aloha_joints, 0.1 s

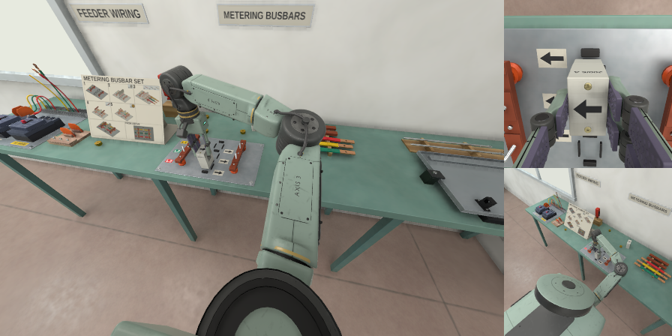R joints 9 104 -82 86 -79 102 -102, 688 305 94, 4 -6 -100, 0 100 -6, 33. Torso joints 617. Base. Head 12 45. Camera 236 17 499, 69 15 -71, 21 -98 0
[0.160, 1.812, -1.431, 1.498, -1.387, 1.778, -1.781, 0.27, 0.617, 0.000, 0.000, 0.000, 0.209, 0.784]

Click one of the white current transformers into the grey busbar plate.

[0.156, 1.808, -1.436, 1.494, -1.392, 1.774, -1.782, 0.17, 0.617, 0.000, 0.000, 0.000, 0.209, 0.784]
